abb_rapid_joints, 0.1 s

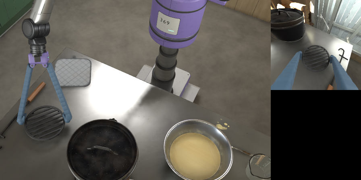R joints 31 61 92 77 34 48, 891 -260 47, 51 33 -79, 52 -85 -1, 177. Torso joints 360. Camera 1403 371 1343, -54 -22 -81, -45 89 6
MoveAbsJ [31.3,61.0,91.6,77.3,34.1,48.5], vmax, fine, tool0;
g_MoveTo 176.7;
Set_torso [360.3];

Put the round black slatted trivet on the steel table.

MoveAbsJ [31.0,62.7,88.9,77.9,33.6,49.5], vmax, fine, tool0;
g_MoveTo 161.6;
